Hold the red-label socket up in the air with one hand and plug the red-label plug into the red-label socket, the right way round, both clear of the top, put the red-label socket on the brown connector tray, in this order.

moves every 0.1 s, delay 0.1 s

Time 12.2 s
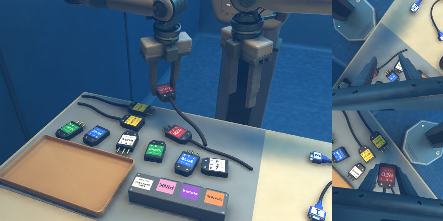C535 R492616446497599515597500524050e431550492 L543606421508600506558500419064e620535400

R475497491499548500500 L472514509501454499500
R476498490499548500500 L472514510501454499500
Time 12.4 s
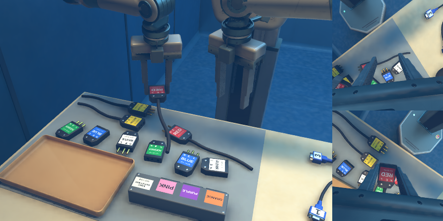C535 R486615444502599515599499487050e429550496 L536610422506599509582500443064e616537401

R476498490500548500500e490499516 L472515510501454500500
R476498490500549500500e491498515 L472514509501454500500
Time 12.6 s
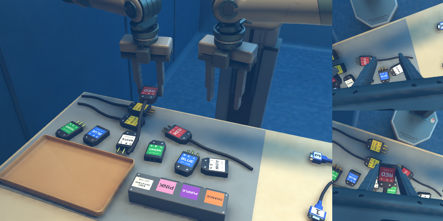C535 R483615442506599514594499466050e427551499 L532612424505599511592500462064e612539401

R475497489500549501500 L472514509501454500500
R475497489499549501500 L472514509501454500500
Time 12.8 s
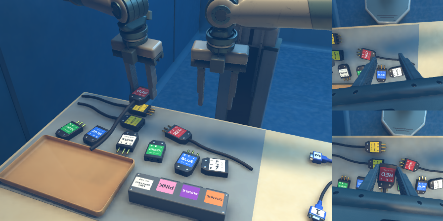C535 R479615440510599512580500440050e425550502 L527614425502599512599499489064e609540401

R475497489499548500500 L471514509501454501500
R475497489499548500500 L471514508501454501500
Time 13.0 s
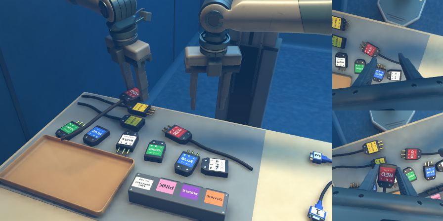C535 R474615438513599509559499419050e423550506 L522617426499599513599499516064e606542402

R475497489500549500500 L471515507501454501500
R475497488500549501500 L473518507501456501500
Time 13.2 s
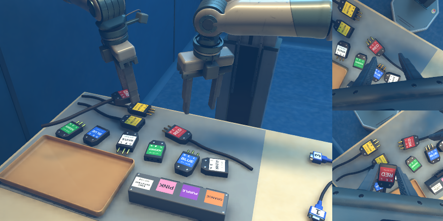C535 R470614436515599504533499406050e421550509 L517620427495599513590499543064e603544403

R474497488500548501500 L475521507501460502500
R476497489500544500500 L481525505500467502500
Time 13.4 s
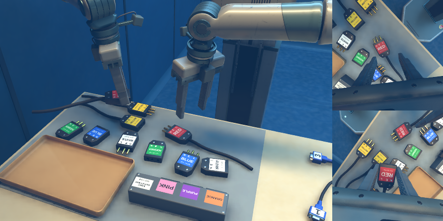C535 R465614434516599500504500400050e420550511 L512623428491599512577499564064e601546403

R479497490500540500500 L486528504500476501500
R485498493500530500500 L493526502500486501500e493516503
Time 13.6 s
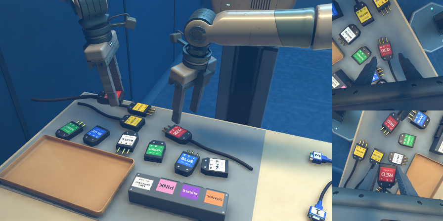C535 R461614432516599496479500402050e419550514 L509628429489599510565500576064e599549404

R490498495500521501500 L497521501e496512502
R495498498500511501500 L501513501500498501500
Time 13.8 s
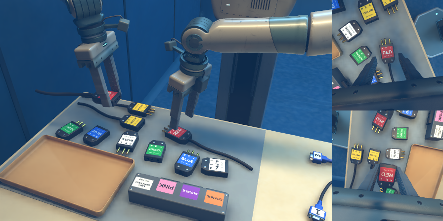C535 R458614431515599494464500407050e419550514 L508633429488599510560500580064e598552404

hold
hold
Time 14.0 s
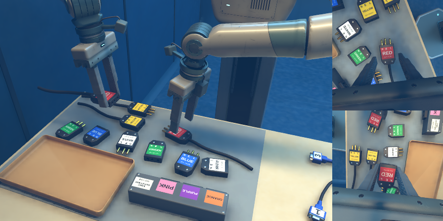C535 R458614430514599493460500408050e419550515 L508634429487599509560500580064e598552404

L501499500
R501499501500500500500
hold
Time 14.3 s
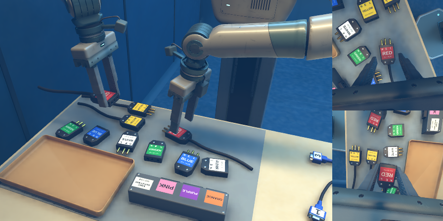C535 R458614430514599493460500408050e419550515 L508634429487599509560500580064e598552404

hold
R502499500
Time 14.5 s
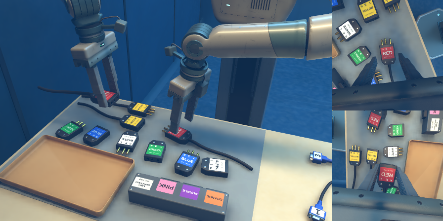C535 R458614430515599493460500408050e419550515 L508634429487599509560500580064e598552404

R503499500 L502499500
hold
hold
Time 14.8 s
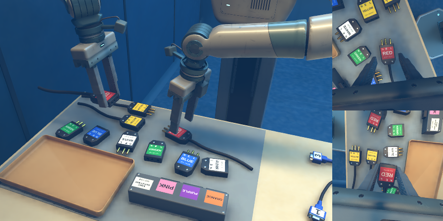C535 R458614430515599493460500408050e419551515 L508634429487599509560500580064e598552404

hold
L502505501
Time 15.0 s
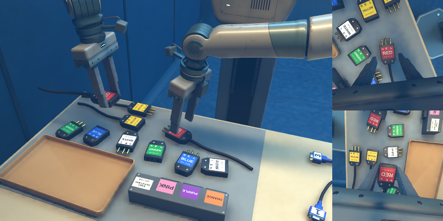C535 R458614430514599493460500408050e419551515 L508634429487599509560500580064e598552404

L502512501500501500500
L502520501
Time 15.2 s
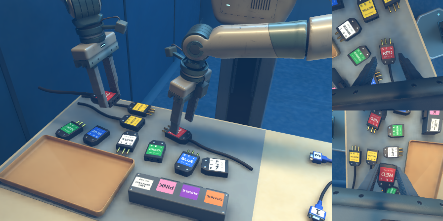C535 R458614430514599493460500408050e419551515 L508636429487599509560500580064e598553404

L502524501
L502523501
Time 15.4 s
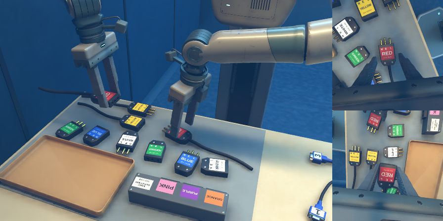C535 R458614430514599493460500408050e419551515 L508640429488599510561500579064e598556405

L501518501
L501510501
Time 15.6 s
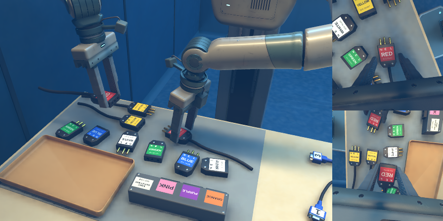C535 R458614430514599494460500408050e419551515 L508644429488599510561500579064e598559405

hold
hold
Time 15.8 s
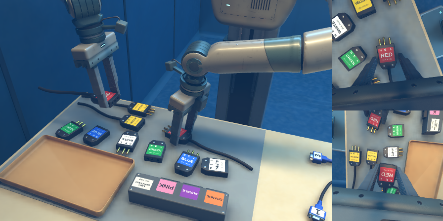C535 R458614430515599493460500408050e419551515 L508645429488599510561500579064e598559405

hold
L502499500500500500460
L502499500500500500460
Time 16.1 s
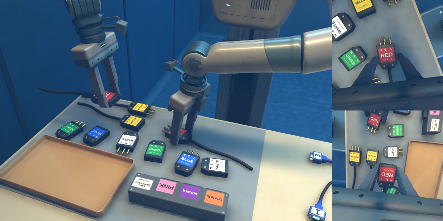C535 R458614430514599493460500408050e419551515 L508645429488599510561500579063e598559405

L502499500500500500460
L501499501500500500490
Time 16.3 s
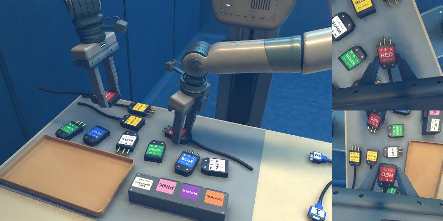C535 R458614430515599493460500408050e419551515 L508645429488599510561500579049e598559405

L501496501500500500490
L501489501500500500490
L501475500
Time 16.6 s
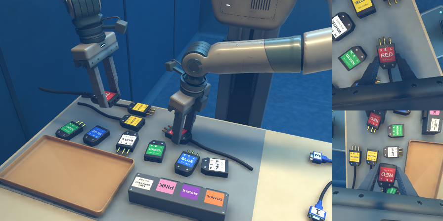C535 R458614430514599493460500408050e419551515 L508645429488599510561500579049e598559405

L501458500
L499445498500499500500
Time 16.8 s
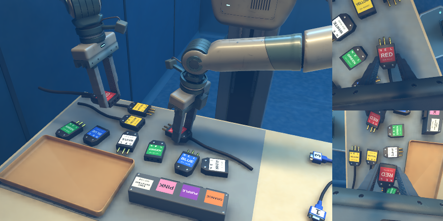C535 R458614430515599494460500408050e419551515 L508640429488599510561500579049e598555405

L494438495500497500500
R502498500 L485442487500493500500e490465501
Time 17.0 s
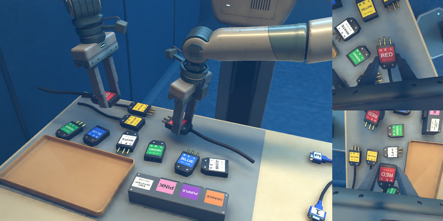C535 R458614430515599494460500408050e419551515 L508631428487599509560500580049e598549404

R504498499 L473453478500488500500
R508498497 L462467474500485500500
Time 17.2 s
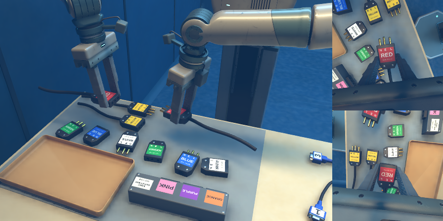C535 R458614430514599493460500408050e419551514 L505621426487599509557500582049e596543405

R514498495 L455481476500484500500
R517499493 L457490484499487500500
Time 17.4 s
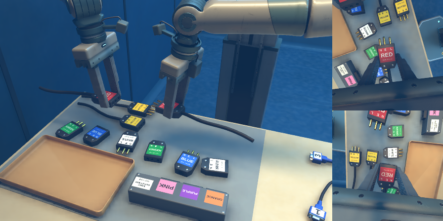C535 R459614430515599493460500408050e419551513 L498615421487599508549499587049e589541407

R518499493 L465495493499492501500
R515498495 L477497500499496501500
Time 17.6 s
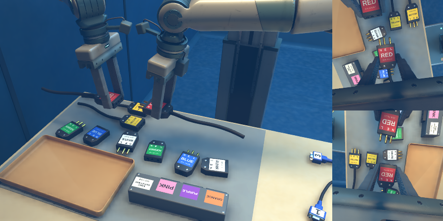C535 R462614428514599494460500408050e420551511 L490614418487599507542499591049e583541409

hold
hold
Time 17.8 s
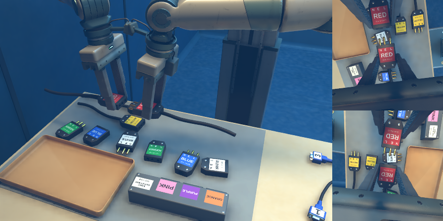C535 R465614427514599494460500408050e421551509 L486614418486599507540499592049e580541411

hold
hold
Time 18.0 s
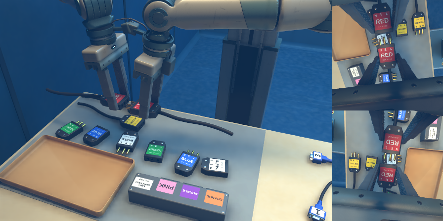C535 R465614427514599493460500408050e421551509 L485614418486599506540500592049e580541411

L500498502499500500500
L498497503498500499500
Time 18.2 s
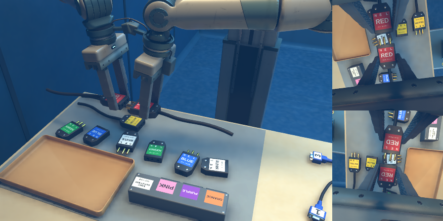C535 R465614427515599493460500408050e421551509 L485614418486599506540500592049e580541411

L495497505
L493498505
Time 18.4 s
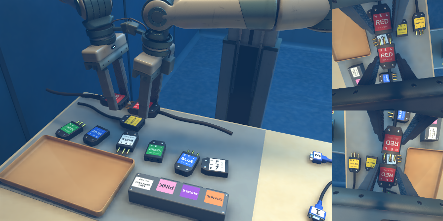C535 R465614427515599494460500408050e421551509 L484614419487599505540501592049e579540411

L491499506
L491499506
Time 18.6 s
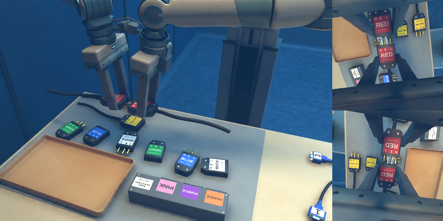C535 R465614427514599493460500408050e421551509 L482614420487599505540501592049e577540412

R502499500500500499500 L490499506500500501500
L489499507
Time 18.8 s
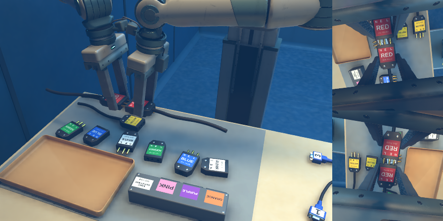C535 R465614427514599494460500408050e421551509 L481614420487599505540501592049e575540413

R503498500499500498500 L487499508501500502500
L485499509
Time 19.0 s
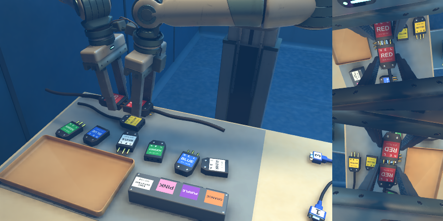C535 R464614427515599494460500408050e421551510 L479614421487599505540501592049e573541414

L484499509501500503500
R507498499499500497500 L483499510
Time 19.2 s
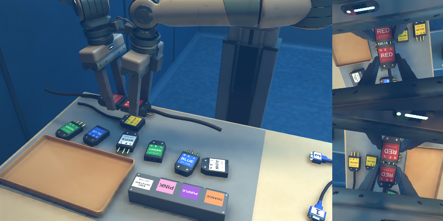C535 R463614428514599494459500409050e421551510 L477614422487599505540501592049e572541415

R510497498498499497500 L484499510501500504500
L484498510
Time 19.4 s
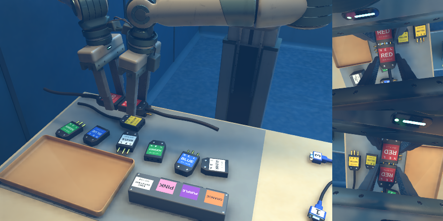C535 R462615428514599494459500409050e420551511 L476614422487599505540501592049e570541416

hold
L491498507
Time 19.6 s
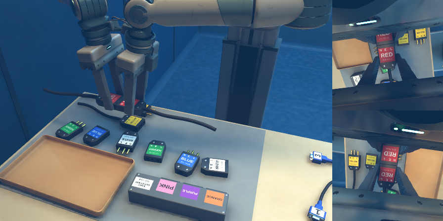C535 R462614428514599494459500409050e420551511 L475614422487599505540501592049e569541417

R514497496499499498500 L499497504501499502500
R514496496499499499500 L507497500500499501500
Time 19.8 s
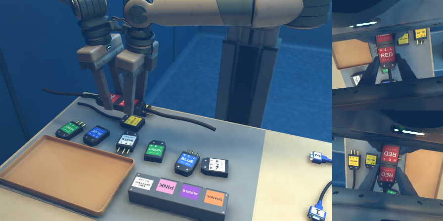C535 R462614428514599494460500408050e420551511 L476614422487599505540501592049e570541416

R513496497500500500500 L513497497500500500500
R510497498500500501500 L515497496499500500500
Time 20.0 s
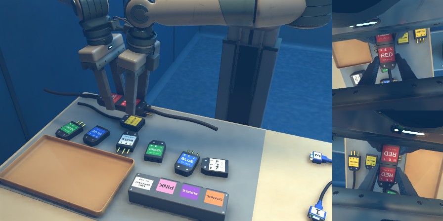C535 R464614427514599493460500408050e421551510 L477614422487599505540501592049e572541415

L512498497
L508498498
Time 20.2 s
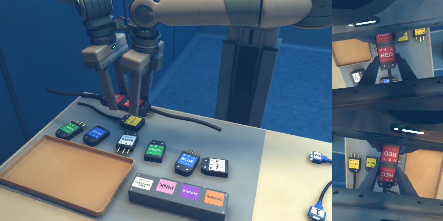C535 R466614427514599493460499408050e421551509 L479614421486599504540501592049e573540414

L505499499500500499500
R497499502501500501500
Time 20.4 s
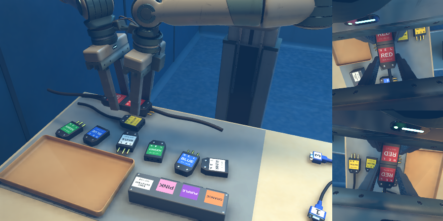C535 R466614427515599493460500408050e421551509 L479614421487599505540501592049e574540414

hold
hold
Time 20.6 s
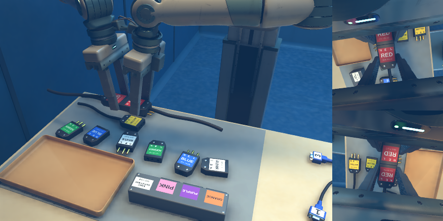C535 R466614427515599493460500408050e421551509 L479614421487599505540501592049e574541414

L502498501500500500500
hold
hold
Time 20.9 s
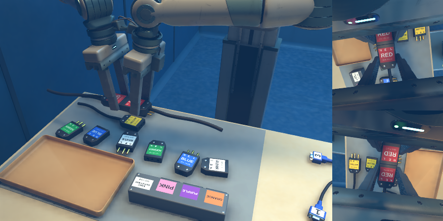C535 R466614427515599494460500408050e421551509 L479614421486599505539501592049e574541414

hold
hold
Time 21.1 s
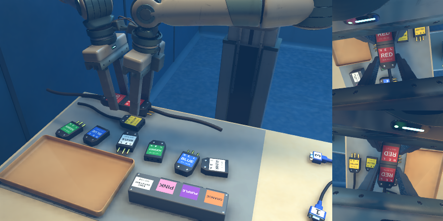C535 R465614427515599494461500408050e421551509 L479614421486599505539501592049e573541414

L502498501500500500500
hold
hold
R500499501
L502498501
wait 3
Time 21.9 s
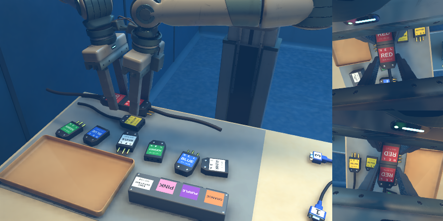C535 R465614427514599494461500408050e421551509 L479614422486599505539501592049e573541414

L502499501500500500527
hold
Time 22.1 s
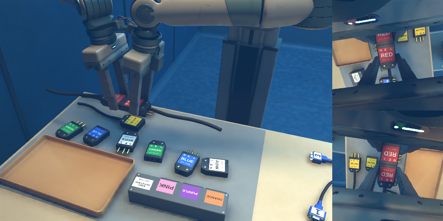C535 R465614427514599494460500408050e421551509 L479614422486599505539501592066e573541414

hold
hold
